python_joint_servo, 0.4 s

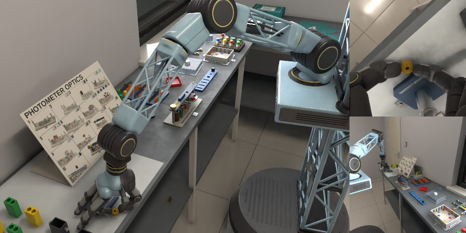R joints -37 60 21 72 -28 44 30, 634 646 13, 11 9 -99, 80 58 14, 17, tips 0 -23 158, 30 109 168, 0 18 160, -30 109 169. Torso joints 493. Base. Camera 255 1297 888, 22 -79 -58, -97 -25 -1
arm.servo_j([-0.652, 1.055, 0.359, 1.260, -0.486, 0.769, 0.519])
arm.gripper.move(0.017)
arm.move_thumb(0.000, -0.023, 0.158)
arm.move_index(0.030, 0.109, 0.168)
arm.move_middle(0.000, 0.018, 0.160)
arm.move_ring(-0.030, 0.109, 0.169)
torso.move(0.493)
base.move(0.000, 0.000, 0.000)

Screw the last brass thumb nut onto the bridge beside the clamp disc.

arm.servo_j([-0.645, 1.006, 0.371, 1.265, -0.468, 0.811, 0.507])
arm.gripper.move(0.003)
arm.move_thumb(0.000, -0.016, 0.155)
arm.move_index(0.030, 0.098, 0.175)
arm.move_middle(0.000, 0.007, 0.155)
arm.move_ring(-0.030, 0.097, 0.175)
